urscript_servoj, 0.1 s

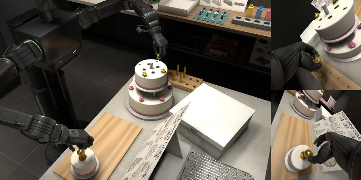R joints 119 77 -123 92 123 -58 -48, 501 -382 1058, 0 0 -100, 61 79 -1, 44, tips 13 11 104, 20 67 105, 5 68 105, -8 34 56, -18 32 50. L joints 104 69 -99 111 85 -56 18, 525 264 1094, 0 0 -100, -90 44 0, 19, tips 12 -24 104, 20 -55 105, 5 -56 105, -8 -35 48, -18 -35 43. Torso joints 769. Base. Camera 949 -733 1811, -37 64 -67, 88 48 -2
servoj([2.0702, 1.3397, -2.1481, 1.6049, 2.1437, -1.0066, -0.8464]) # right
rq_move(117) # right
set_thumb([0.013, 0.011, 0.104]) # right
set_index([0.020, 0.067, 0.105]) # right
set_middle([0.005, 0.068, 0.105]) # right
set_ring([-0.008, 0.034, 0.056]) # right
set_little([-0.018, 0.032, 0.050]) # right
servoj([1.8193, 1.2120, -1.7292, 1.9325, 1.4900, -0.9848, 0.3162]) # left
rq_move(195) # left
set_thumb([0.012, -0.024, 0.104]) # left
set_index([0.020, -0.055, 0.105]) # left
set_middle([0.005, -0.056, 0.105]) # left
set_ring([-0.008, -0.035, 0.048]) # left
set_little([-0.018, -0.035, 0.043]) # left
set_torso([0.769])
set_base([0.000, 0.000, 0.0000])

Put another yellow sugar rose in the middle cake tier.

servoj([1.9208, 1.1090, -1.6667, 1.9797, 1.4607, -1.1507, 0.5812]) # left
rq_move(242) # left
set_thumb([0.013, -0.040, 0.099]) # left
set_index([0.019, -0.047, 0.103]) # left
set_middle([0.005, -0.049, 0.102]) # left
set_base([0.000, 0.000, 0.0001])
